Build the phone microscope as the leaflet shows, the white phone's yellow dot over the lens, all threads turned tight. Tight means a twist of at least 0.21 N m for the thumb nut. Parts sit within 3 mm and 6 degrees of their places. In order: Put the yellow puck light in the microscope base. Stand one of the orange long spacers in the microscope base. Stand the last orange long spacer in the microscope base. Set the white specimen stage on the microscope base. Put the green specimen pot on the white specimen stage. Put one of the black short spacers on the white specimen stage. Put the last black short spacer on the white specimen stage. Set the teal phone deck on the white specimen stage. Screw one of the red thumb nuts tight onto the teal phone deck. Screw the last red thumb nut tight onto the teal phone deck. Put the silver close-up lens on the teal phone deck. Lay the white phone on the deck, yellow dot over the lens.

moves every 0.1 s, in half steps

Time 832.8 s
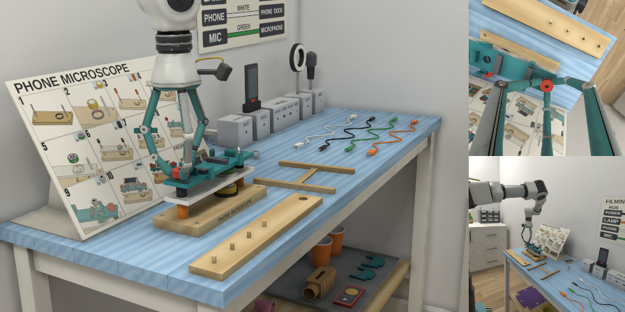C516 R474577493499600500434500425022t500482698i515509699m485509699e541468539

hold
hold
Re499494494
hold
hold
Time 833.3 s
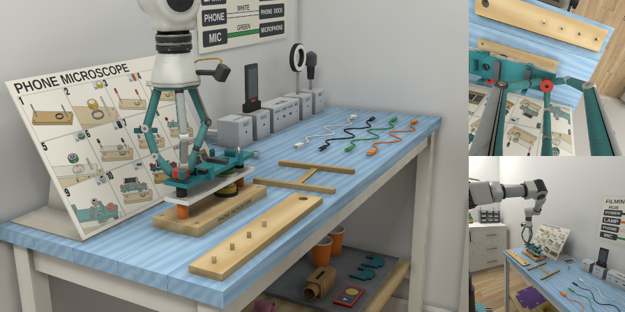C516 R473577493500600500428500431022t500482698i515509699m485509699e541467539

Ri465483484m534475481
hold
Rt500520493i473487489m526481487
Rt500507498i491495497m510494497
Rt500499500i501500500m500501500
Rt500499500i501500500m499501500
R502498498t500499500i501501500m499501500
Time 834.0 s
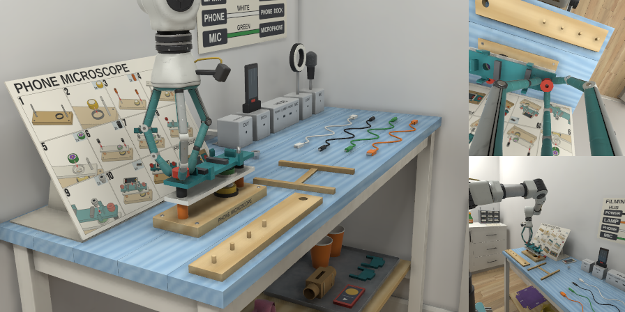C516 R473577493500600500428500430027t500480699i517510699m483510700e541467538

Rt500498500i501501500m498501500
Rt500497500i502501500m497501500
Rt500497500
Rt500496500m499501500
hold
R502498498500496500500
R502494498500474500500t500496501
